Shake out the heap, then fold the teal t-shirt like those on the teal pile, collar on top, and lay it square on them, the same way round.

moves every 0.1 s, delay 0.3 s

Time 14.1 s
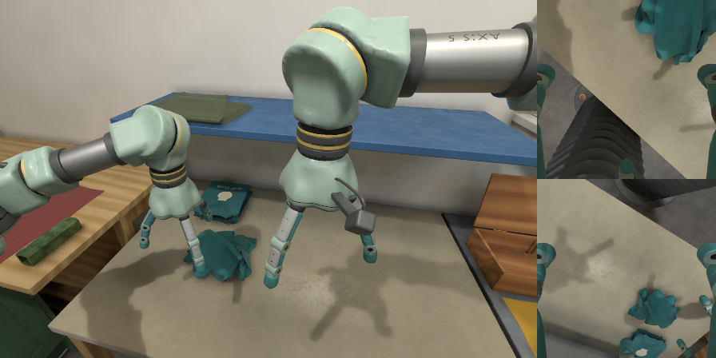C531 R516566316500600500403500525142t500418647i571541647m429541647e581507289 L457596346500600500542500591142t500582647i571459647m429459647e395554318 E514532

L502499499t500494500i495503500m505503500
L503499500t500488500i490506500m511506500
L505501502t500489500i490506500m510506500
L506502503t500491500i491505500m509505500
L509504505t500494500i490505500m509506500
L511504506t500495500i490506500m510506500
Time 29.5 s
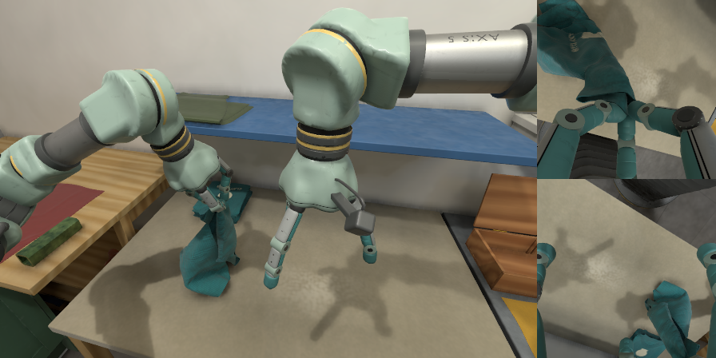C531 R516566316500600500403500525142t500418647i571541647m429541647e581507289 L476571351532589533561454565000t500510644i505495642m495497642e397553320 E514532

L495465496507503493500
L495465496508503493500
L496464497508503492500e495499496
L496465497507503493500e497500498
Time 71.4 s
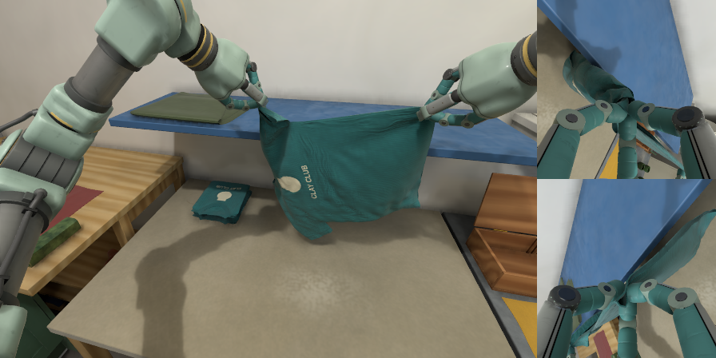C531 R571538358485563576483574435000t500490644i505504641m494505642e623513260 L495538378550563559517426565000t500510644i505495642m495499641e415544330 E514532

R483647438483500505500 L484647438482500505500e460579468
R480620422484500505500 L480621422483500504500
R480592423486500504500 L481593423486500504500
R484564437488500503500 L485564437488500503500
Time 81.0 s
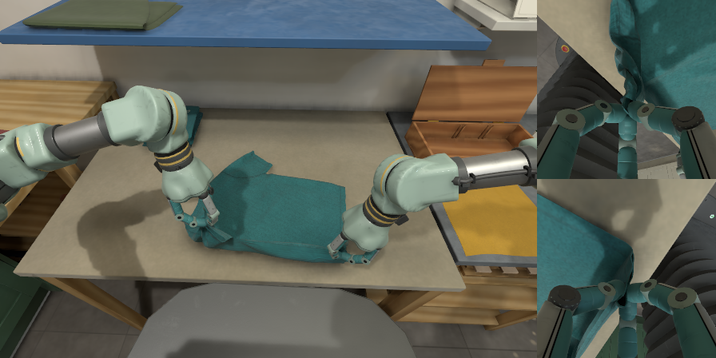C549 R541631313477597492482488402000t500490644i504504641m494505642e617546299 L468612325518596480518517597000t500510644i505495642m495499641e394566311 E503549

R501500507497499499500 L504504524
R501501507497499499500e493499506 L504506524499500501500
R501503507e493498506 L504508524499500501500
R501503507498500499500e493500506 L505510523499501502500
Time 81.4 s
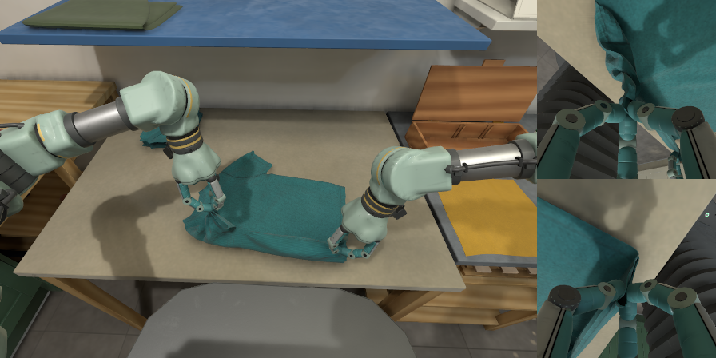C549 R541631315477597489482485403000t500490644i504504641m494505642e615546300 L470612333516596479518518597000t500510644i505495642m495499641e399565314 E503549

R501503506498500499500 L505511522
R501503505497500499500 L504513520500500502500
R501504505497500499500 L503513518499500501500
R501504505 L503514517
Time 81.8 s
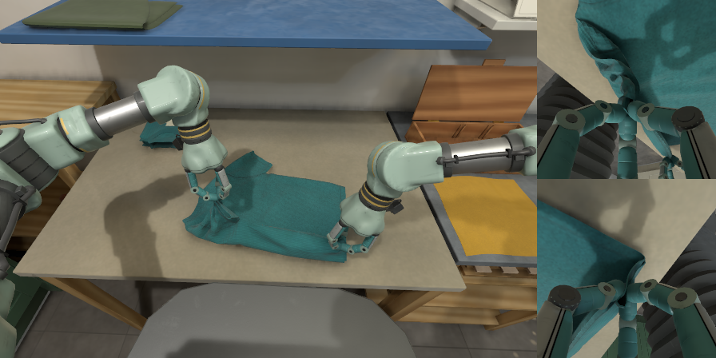C549 R542633318478597486482482403000t500490644i504504641m494505642e613546302 L472616342515596477518520596000t500510644i505495642m495499641e405567317 E503549

R501504504498500500500 L503516516499500500500
R501504503 L503517516499500501500
R501504503498500500500 L503519515
R501505503498500500500 L502521514499500501500
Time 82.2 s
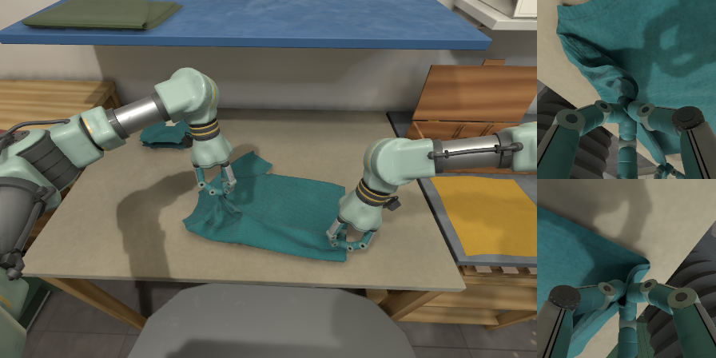C549 R542634320479596483482479404000t500490644i504504641m494505642e612547303 L473622349513596476518522596000t500510644i505495642m495499641e410570319 E503549

R500505503 L502521511499500500500
R500505503499500501500 L501520510499500500500
R500504502499500501500 L501518508499500500500
R500503501 L501516506499500500500
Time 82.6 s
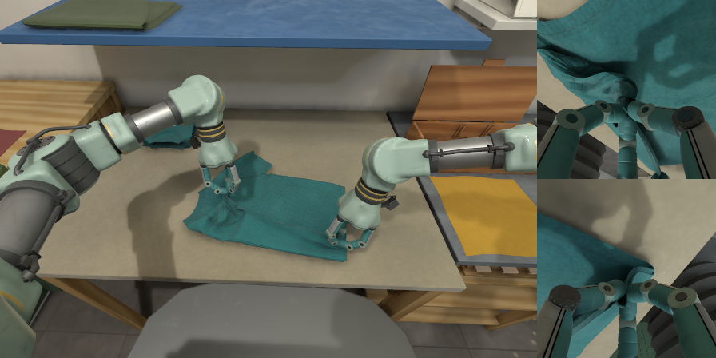C549 R543637322479596480482476404000t500490644i504504641m494505642e611549304 L474629355512596474517524595000t500510644i505495642m495499641e416574320 E503549

R500502500499500500500 L501513504
R500501500 L501510503
R500501500 L500507502500500500500
L500504501
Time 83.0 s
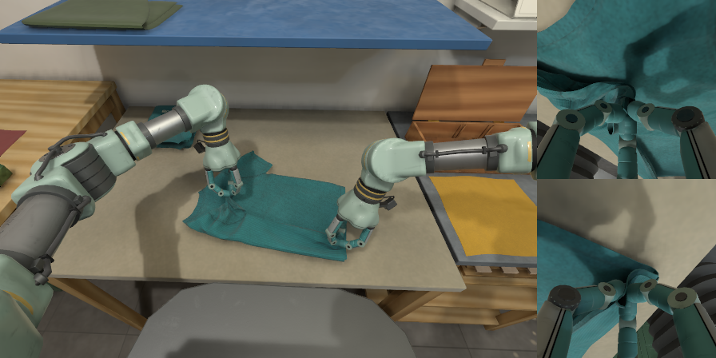C549 R543638322478595479483475405000t500490644i504504641m494505642e611550304 L474635357512595472518526595000t500510644i505495642m495499641e420578321 E503549

Li479515482
hold
hold
hold
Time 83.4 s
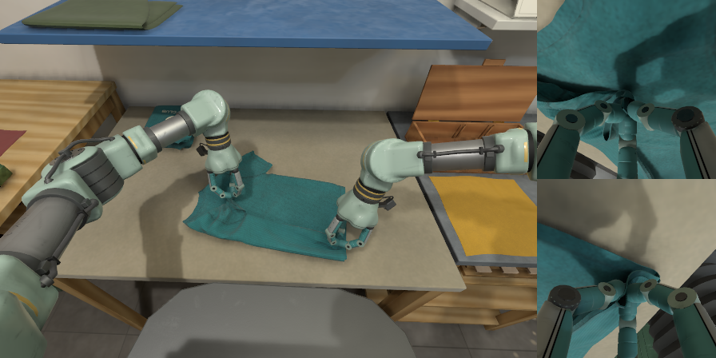C549 R543639323478595479483475405000t500490644i504504641m494505642e610551304 L475638358512595472518526595000t500509644i505495642m495499641e422579321 E503549

hold
hold
L499498498
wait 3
L499498498
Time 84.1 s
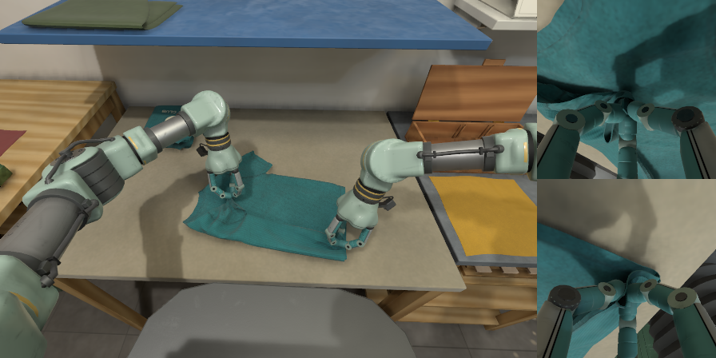C549 R543639323478595479483475405000t500490644i504504641m494505642e610551304 L474638358512595472518526595000t500509644i505495642m495499641e421579320 E503549

L499496497
L499494494
L498491492
L498488489
L497485488
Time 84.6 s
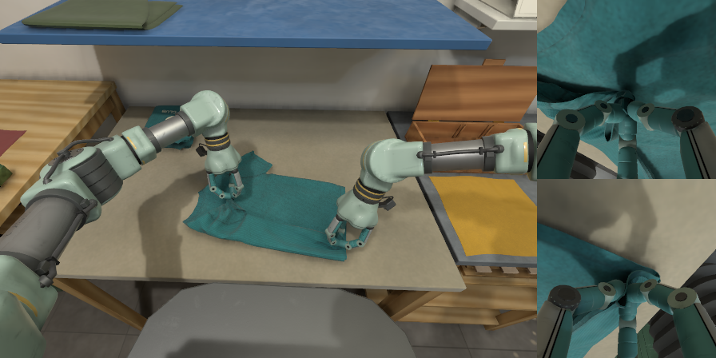C549 R543639323478595479483475405000t500490644i504504641m494505642e610551304 L474637357512595472518526595000t500510644i505495642m495499641e421579320 E503549

L497484487e492496499
L497484486
L497486485
L498486485
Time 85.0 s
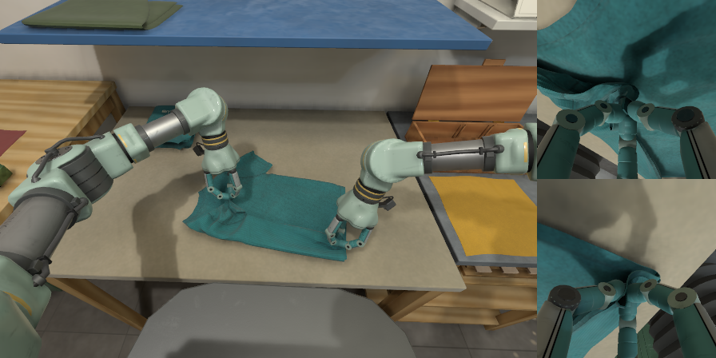C549 R543639323478595479483475405000t500490644i504504641m494505642e610551304 L473632353512595472518526595000t500510644i505495642m495499641e417577320 E503549

L498487486
L497487486
L497488485
L497488484
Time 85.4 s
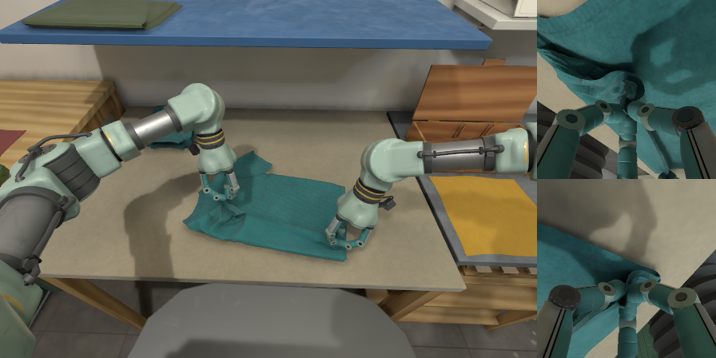C549 R543639323478595479483475405000t500490644i504504641m494505642e611551304 L473628349512595472518525595000t500510644i505495642m495499641e412575319 E503549

L498490485
L498491488499500500500
L499495493
L499499497
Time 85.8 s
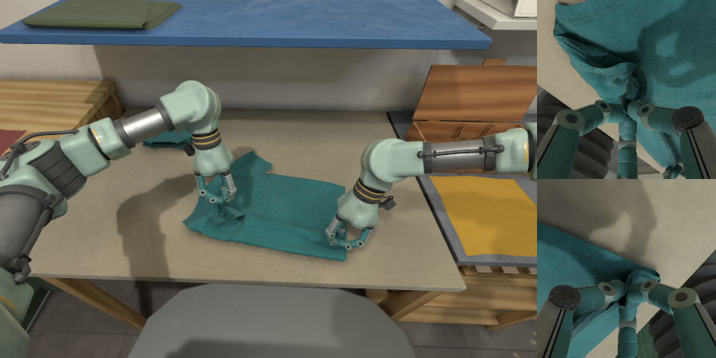C549 R543639323478595479483475405000t500490644i504504641m494505642e611551304 L472625344512595472518526595000t500510644i505495642m495499641e408573318 E503549

L501505501
L501509503
L502513506
L502516508
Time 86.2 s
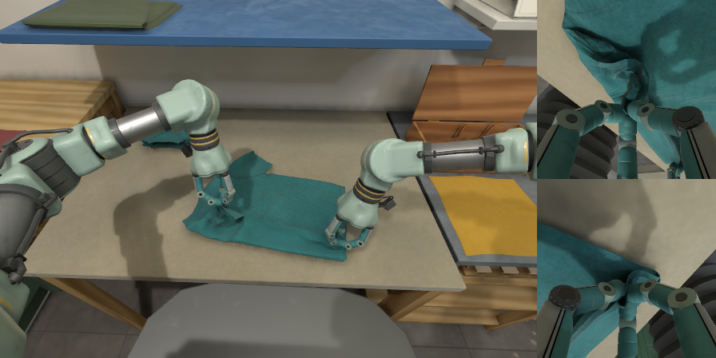C549 R543639323478595479483475405000t500490644i504504641m494505642e611551304 L472624343512595471517526595000t500510644i505495642m495499641e408572317 E503549

L503519511
L504521513
L504520513
L503518512
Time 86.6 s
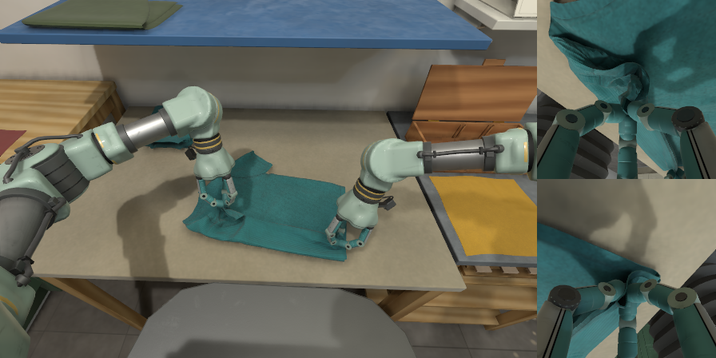C549 R543639323478595479483475405000t500490644i504504641m494505642e611551304 L473631346512595471518527595000t500509644i505495642m495499641e411576318 E503549

L502513509
L501508506
L501503503
hold
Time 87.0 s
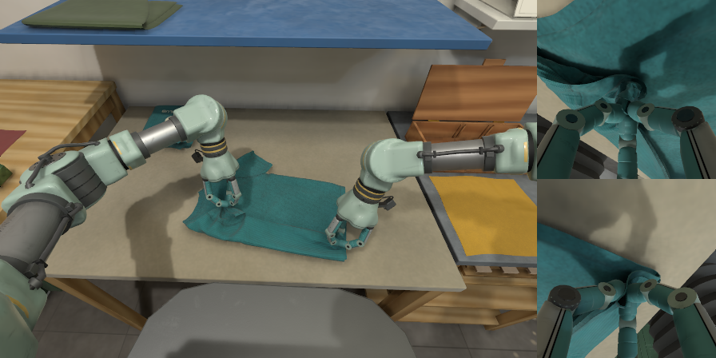C549 R543639323478595479483475405000t500490644i504504641m494505642e610551304 L474637350512595471517527595000t500509644i505495642m495499641e416580318 E503549

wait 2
L500498500
L500499503
L501499506
R499500498 L501499508
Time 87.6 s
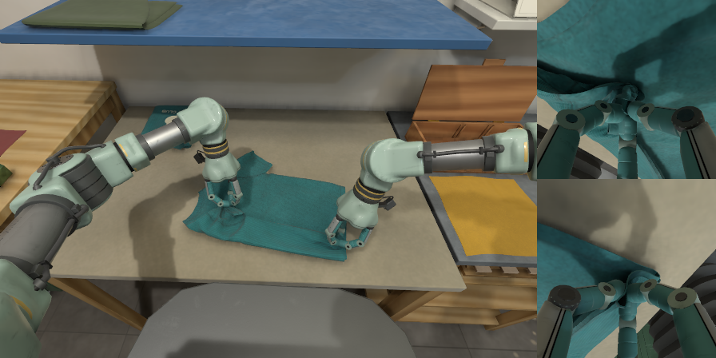C549 R543639323478595479483475405000t500490644i504504641m494505642e610551304 L474638352512595471517526595000t500509644i505495642m495499641e417581318 E503549

L502499508
L501499508
L501499507
Rt500518489i481488485 L501499506i479514483m520510485
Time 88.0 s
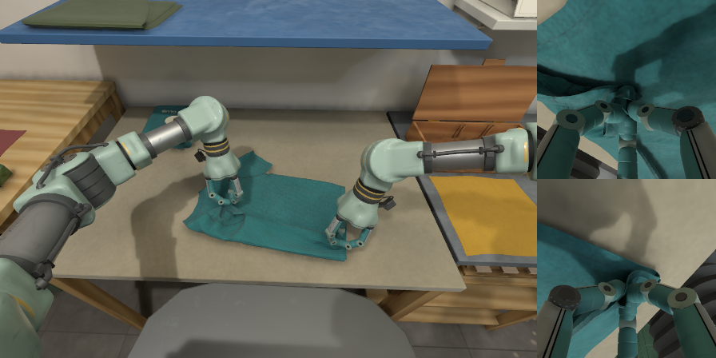C549 R543639323478595479483475405000t500490644i504504641m494505642e610551304 L474638354512595471518527595000t500509644i505495642m495499641e419581319 E503549

Rt500511494i489492492m512491491 L501499503t500489493i487510490m512505491
Rt500495500i505502501m496501500 Lt500505500i504500500m495496501
Rt500484502i518509505m484508504 Lt500516503i517493504m483488505
Rt500483503i520511506m481510505 L499498499t500518503i520491504m480486506
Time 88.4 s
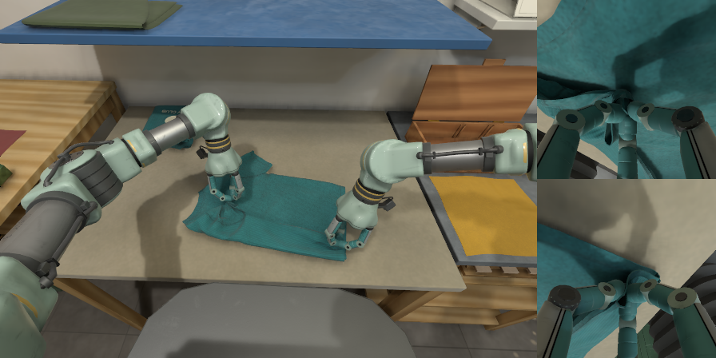C549 R543639323478595479483475405000t500490644i504504641m494505642e610551304 L475639357512595471517527595000t500510644i505495643m495499641e422580320 E503549

Rm485508504
Rt500495501i507504502m493504502 Lt500505501i507496502m493496502
Rt500499500i502501500 Lm498499500
hold
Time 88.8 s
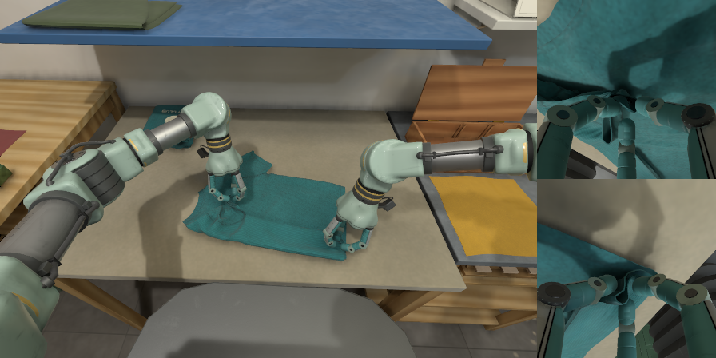C549 R543639323478595479483475405032t500475646i520512646m480512646e610551304 L475639357512595471518526595031t500525646i520488646m481488646e422580320 E503549

R500499500 L500499500
R500498500 L500498500
R500498501 L500498501i500500499
R500497501 L500497501
L500497501
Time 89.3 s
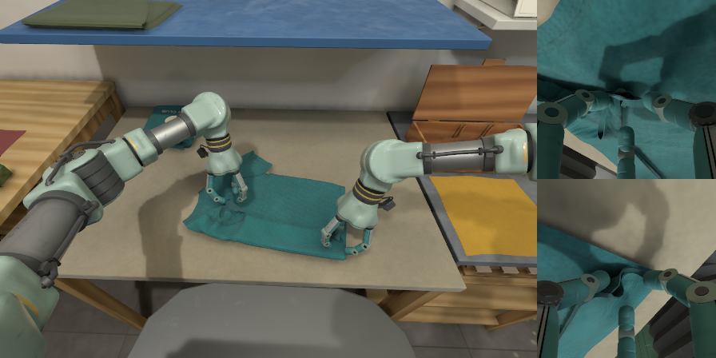C549 R543639323478595479483475405039t500472647i524514647m476514647e610551304 L475639357512595471517526595039t500528647i524486647m477486646e422580320 E503549

R500497501
L500497500
R500497501 L500498501
R500498501 L501498501
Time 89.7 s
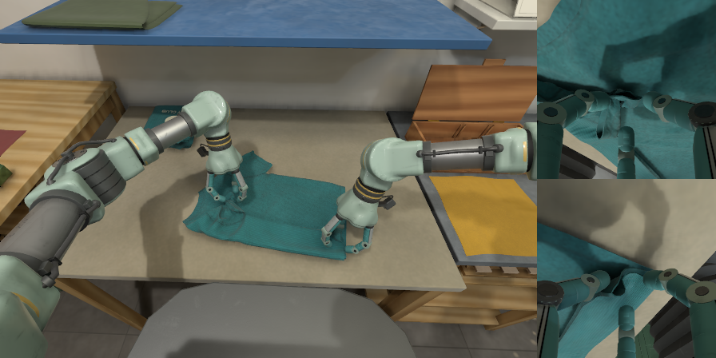C549 R543639323478595479483475405039t500472647i524514647m476514647e610551304 L475638358512595471517526595039t500528647i524486646m477486646e422580321 E503549

R500497502 L501498501
L500497501
R500497501 L500497501
hold
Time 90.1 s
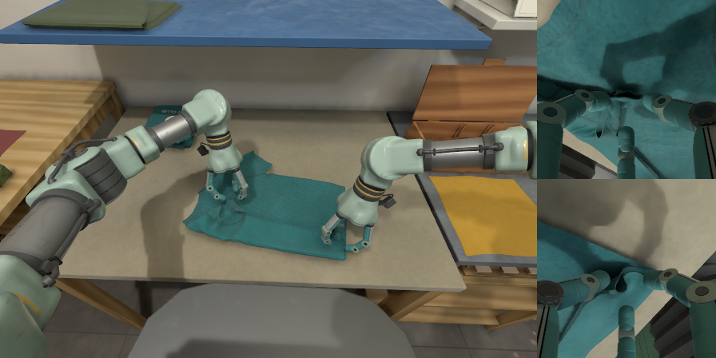C549 R543638324478595479483475405039t500472647i524514647m476514647e610551304 L475638359512595471518526595039t500528647i524486646m477486646e423580321 E503549

hold
R500496500500500499500 L499496499501500500500
R500494500501500498500 L499493499502500501500
R499489501502499497500 L500488500504500502500
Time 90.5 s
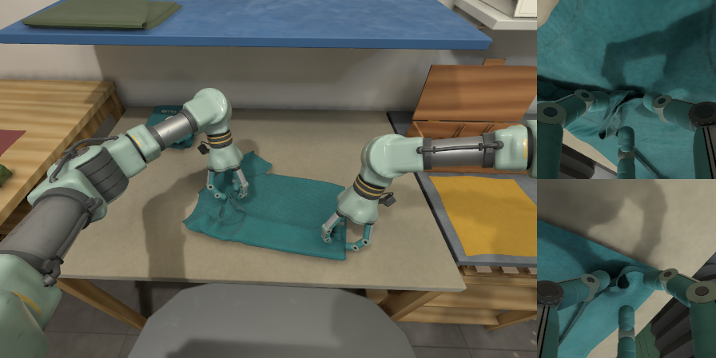C549 R543638325478595479483475405039t500472647i524514647m476514647e610550304 L475637359512595471518526595039t500528647i524486646m477486646e424579321 E503549

R499485501503499496500 L500485501505501503500
R499482503503499495500 L501482502506501504500
R500481504504499494500 L501482503506501504500
R500482506504499494500 L501483504507501504500
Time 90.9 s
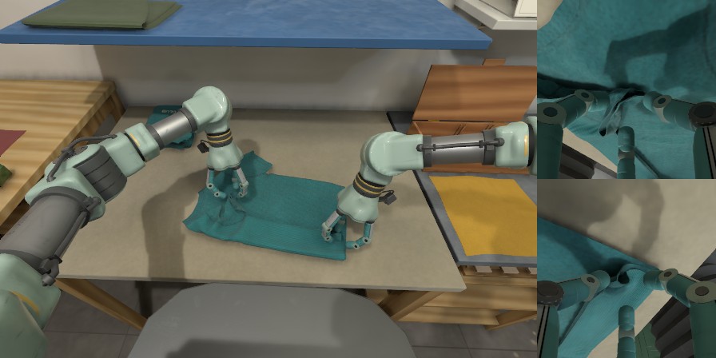C549 R543635325481596480483477404039t500472647i524514647m476514647e609548305 L476634360510596475517523596039t500528647i524486646m477486646e422577321 E503549

R501483507505499494500 L501484505507501503500
R501485508506499494500 L501485506508501503500
R501486509506499494500 L502485508508501502500
R501487511507500495500 L502486510508500502500
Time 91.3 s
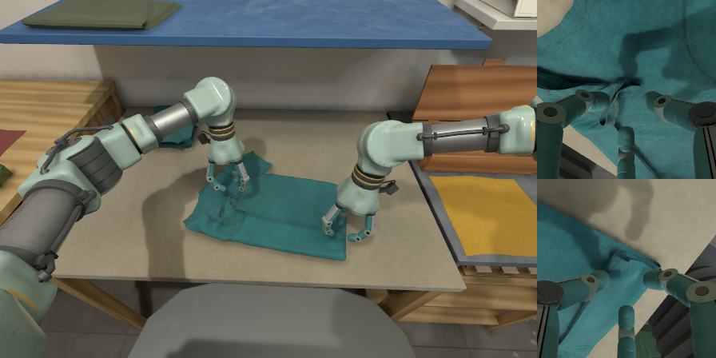C549 R544630328487598484482482403039t500472647i524514647m476514647e607541306 L476629362506598482518517597039t500528647i524486646m477486646e422573323 E503549

R502488513507500495500e490485504 L503487510508500502500
R502488514507500495500e490487504 L504488511508500502500
R502490514506500495500 L504489511507500502500
R502492511505500496500 L503492509505500502500
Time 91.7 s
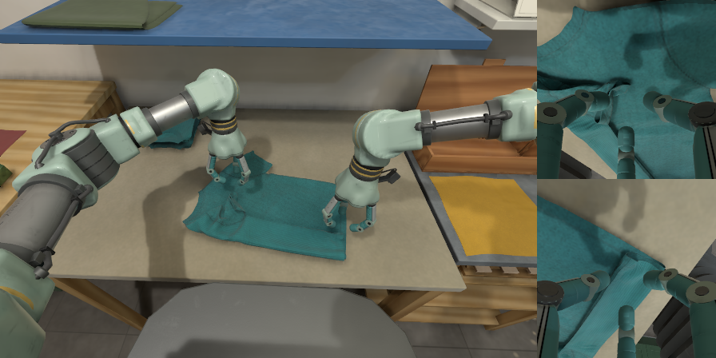C549 R544625332494599492482491402039t500472647i524514647m476514647e604536307 L477625365503600491518508598039t500528647i524486646m477486646e422571323 E503549

R501495508 L502495506504500501500
L501497502
R500498501
hold
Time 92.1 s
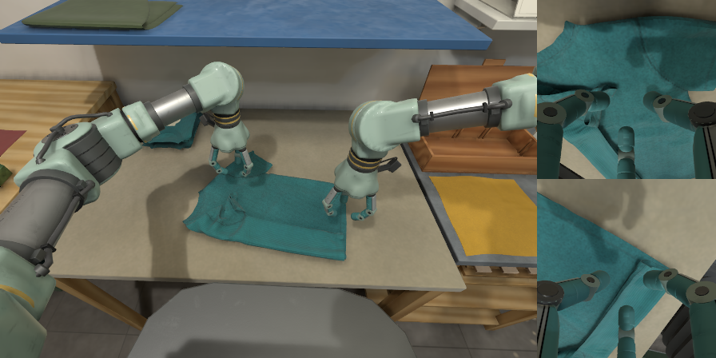C549 R545622337500600499482499402039t500472647i524514647m476514647e602533308 L478622370500600499518501598039t500528647i524486646m477486646e424569324 E503549

hold
R500500499 L500500500500502500500m499500500
R500501499 L501501500500503500500
R501503500 L503503501500506500500
R502505501 L505505502500508500500
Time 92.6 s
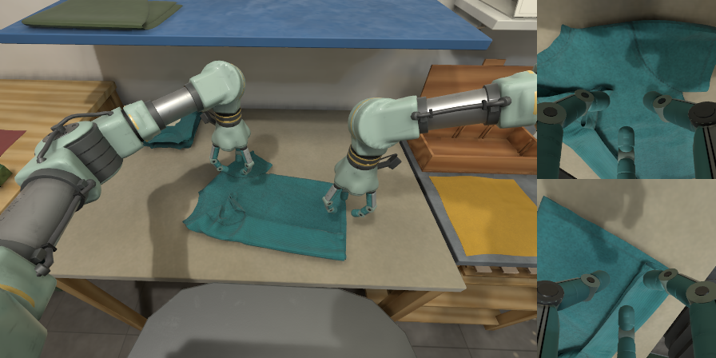C549 R546622338500600499482499402039t500472647i524514647m476514647e602533308 L478621370500600500518500598039t500528647i524486646m477486646e424569324 E503549

R503507502501500500500 L506507503500511500500
R503508502 L507508503500512501500
R503508502 L508508503500512501500
R503508502 L508508503500513500500
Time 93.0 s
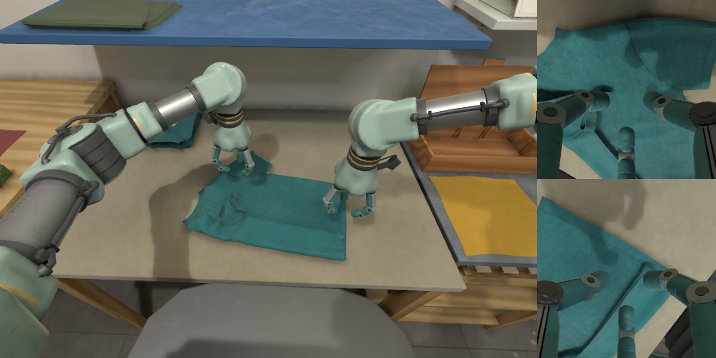C549 R546624338500600499482499402039t500472647i524514647m476514647e602534308 L479624371500600500527500596039t500528647i524486646m476486646e427571324 E503549

R503508502 L507509503501513500500
R503508502 L507509503501513500500
R503508502 L507508503501512500500
R503508502 L508508503500513500500
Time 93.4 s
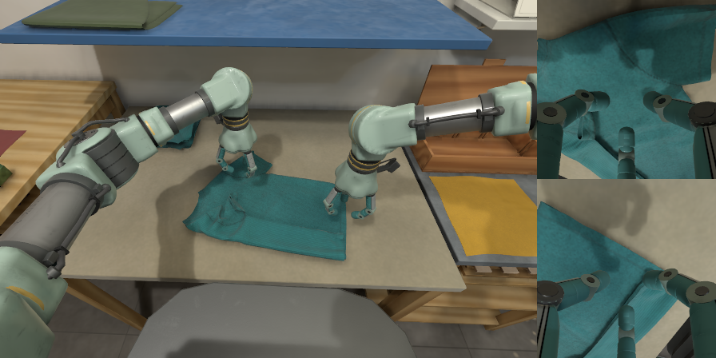C549 R547627339500600500482500402039t500472647i524514647m476514647e602537308 L482627373500600500542500591039t500528647i524486646m476486646e431574324 E503549

R503509502 L506508504500513500500
R503508502 L507508503500513500500
R503508502 L506507503500512500500
R503506501 L506507502500510500500
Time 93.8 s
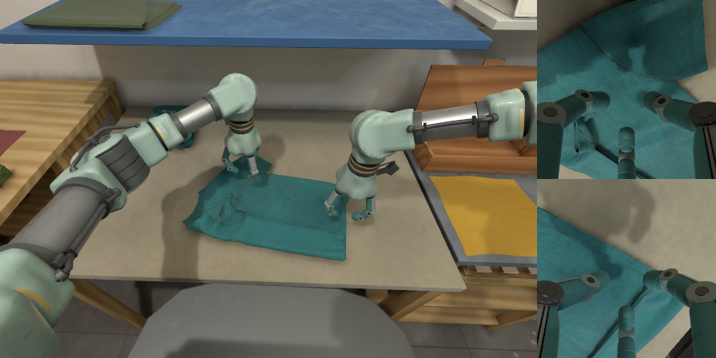C549 R548630340500600500482500402039t500472647i524514647m476514647e603540308 L485630374500600500554500584039t500528647i524486646m476486646e435576324 E503549

R502505500 L504505501500508500500
R501503500 L503503501500505500500
hold
hold
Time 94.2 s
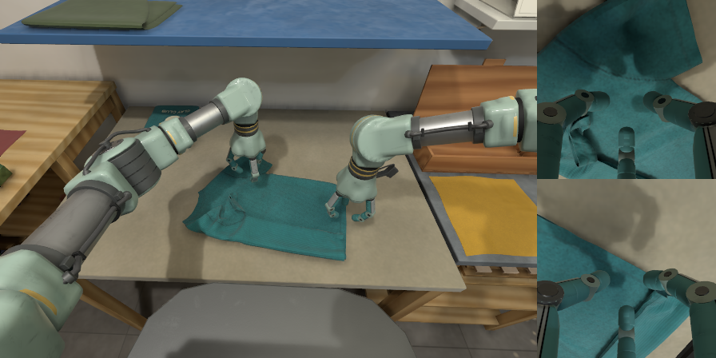C549 R550633341500600500482500402039t500472647i524514647m476514647e603542308 L487634376499600500566501575039t500528647i524486646m476486646e439578324 E503549

hold
hold
hold
R499498499
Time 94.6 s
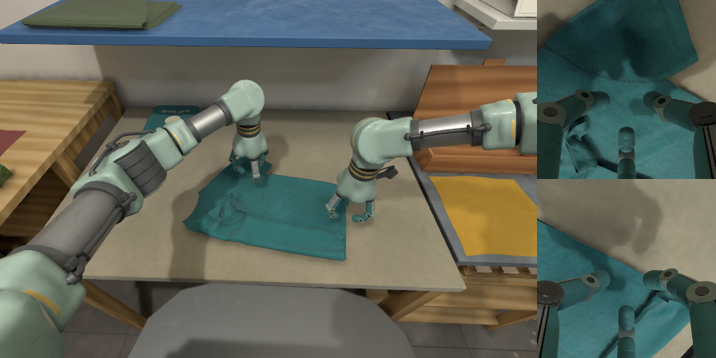C549 R550634342500600500482500402039t500472647i524514647m476514647e603543309 L488634376499600500568501573039t500528647i524486646m476486646e440578324 E503549

hold
R499498498
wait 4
B506500500
B517500500
R499499501 B530500500
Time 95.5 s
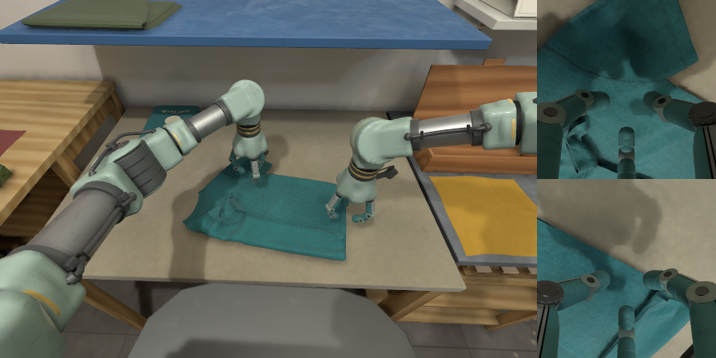C549 R550634341500600500482500402039t500472647i524514647m476514647e603542309 L488634376499600500568501573039t500528647i524486646m476486646e440578324 E503549

B539500500
L499502503500500500500 B543500500
B541500500
R499497496501501500500 B535500500
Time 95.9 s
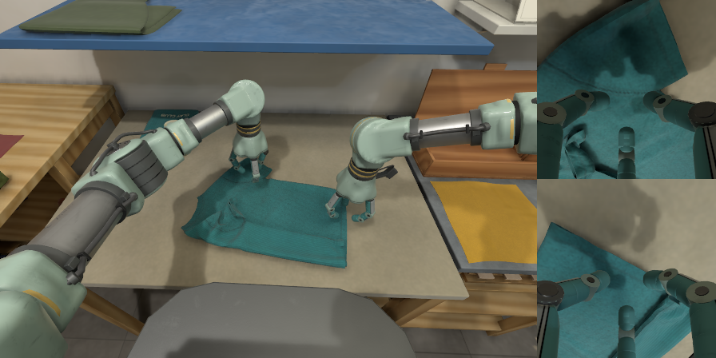C548 R550634343500600500482500402039t500472647i524514647m476514647e603543311 L488634378499600500568500573039t500528647i524486646m476486646e441578326 E503549

B525500500
B513500500
R500497496
hold
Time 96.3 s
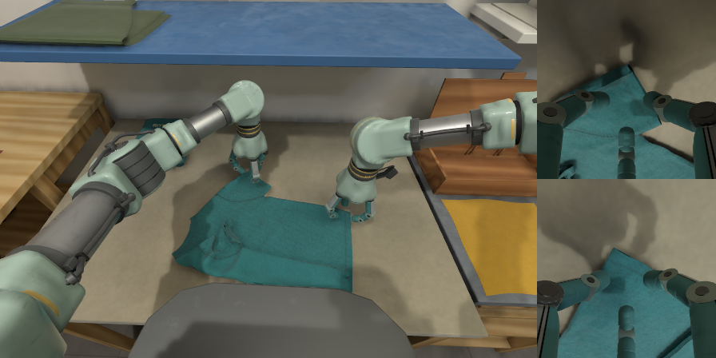C549 R549634340500600500481500402039t500472647i524514647m476514647e603542306 L488635375499600500568500573039t500528647i524486646m476486646e439578321 E503549

hold
hold
hold
hold
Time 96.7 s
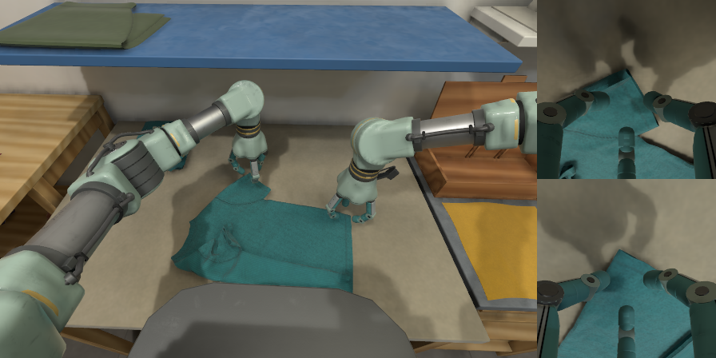C548 R550634342500600501481501402039t500472647i524514647m476514647e603542309 L488634376499600501568500573039t500528647i524486646m476486646e439578325 E503549

hold
hold
hold
hold
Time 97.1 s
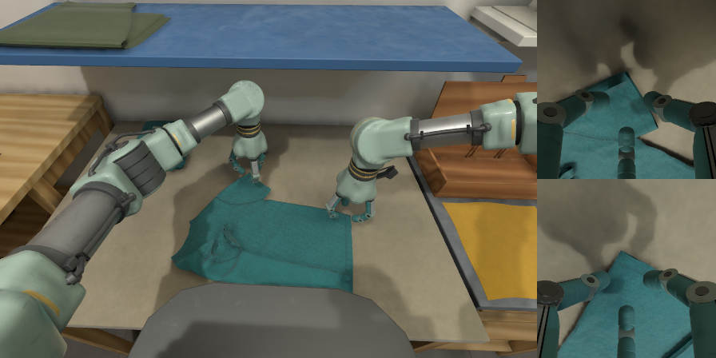C549 R550634341500600500481500402039t500472647i524514647m476514647e603542308 L488634376499600500568500573039t500528647i524486646m476486646e440578324 E503549

hold
R500500499 L499500499
R500502499 L499501498
R500504499 L499504498
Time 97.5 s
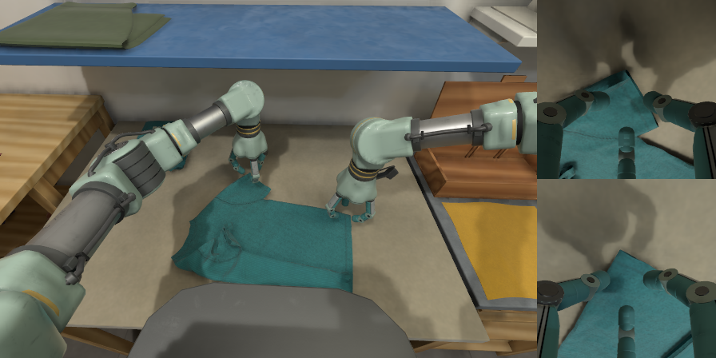C549 R550634342500600500481500402039t500472647i524514647m476514647e603542309 L488634376499600500568500573039t500528647i524486646m476486646e440578324 E503549

R500506500 L499506498
R500508500 L499508499
R501509500 L500508499
R501509500 L500508499
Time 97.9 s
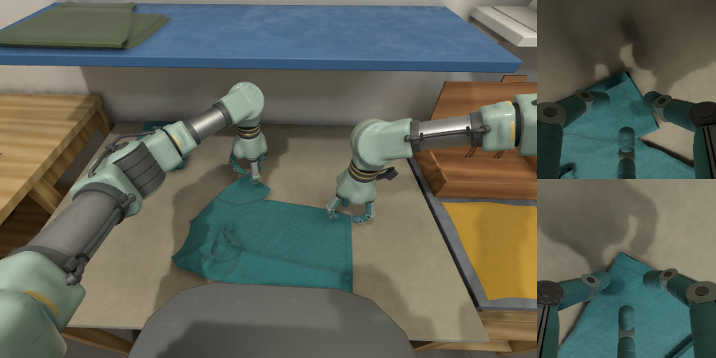C549 R550636342500600500481500402039t500472647i524514647m476514647e603543309 L487636376499600500568500573039t500528647i524486646m476486646e440579324 E503549

R501508500 L500507498
R501508500 L499507498
R500507500 L499507498
R500506500 L499506499
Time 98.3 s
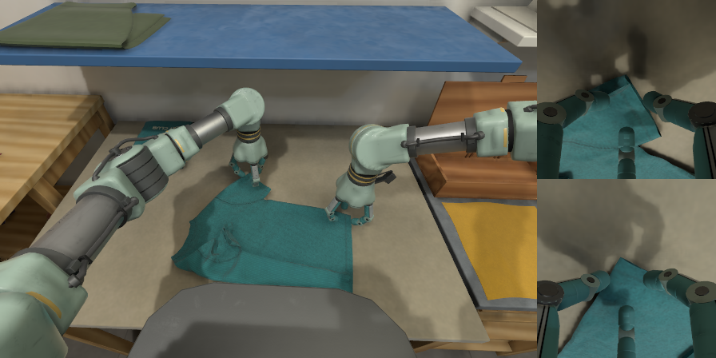C549 R550639342500600500481500402039t500472647i524514647m476514647e603546309 L488639376499600500568500573039t500528647i524486646m476486646e441581323 E503549

R500504500 L499504499
hold
hold
hold
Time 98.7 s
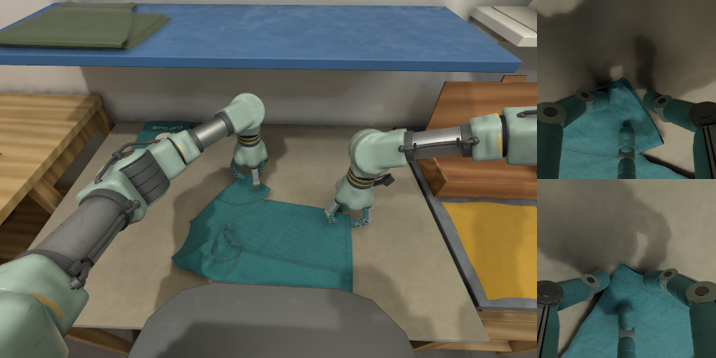C549 R551642342500600500481500402039t500472647i524514647m476514647e603548309 L488642376499600500568500573039t500528647i524486646m476486646e441583323 E503549

hold
R499500499m500500499 L499500499
R499501499 L499501499
R499502499 L499502498
L499501498
R500501499
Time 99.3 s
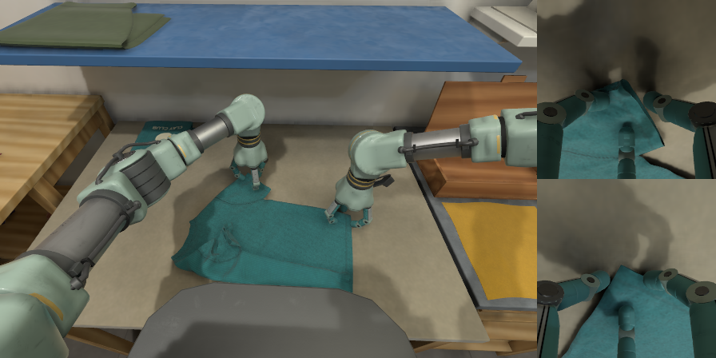C549 R551643343500600500481500402039t500472647i524514647m476514646e603549309 L487643376499600500568500573039t500528647i524486646m476486646e441583323 E503549

L499501499i501499501
Rm499500501 Lm500499501
Rt500502500i498499500m502498501 L499502499t500498500i498501501m502501501
R500502499t500505498i494496498m505497498 Lt500494498i495503498m505503498
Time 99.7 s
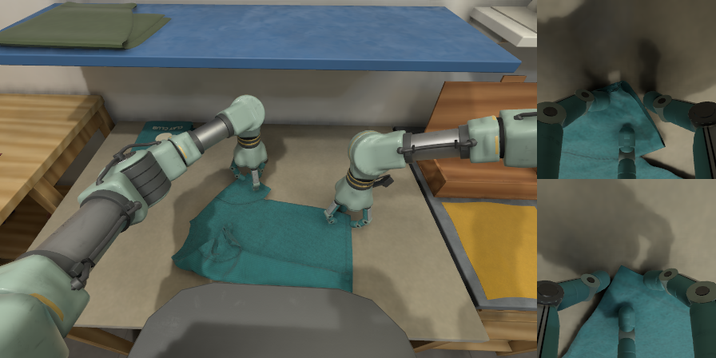C549 R551643343500600500481500402039t500472647i524514646m476514646e603549310 L488643377500600500568500573039t500528647i524486646m476486646e441583323 E503549

Rt500502500i498499500m502499500 L499501499t500498499i498501500m502501500
R500501499t500506498i493496497m508495497
Rt500509497i489493495m512493495 Lt500502501
R500501499t500510496i487493494m513492494 Lt500498500i498501500m502501500
Rt500505499i493496498m507496498 L499502498t500501501i500500501m501500501
